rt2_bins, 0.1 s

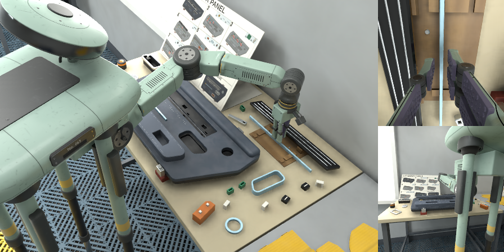R 704 -373 871, 0 0 -100, -95 32 0, 18. Base. Camera -319 -746 1903, 57 45 -69, 62 -79 0

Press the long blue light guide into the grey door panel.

0 128 128 128 128 128 128 217 128 128 128
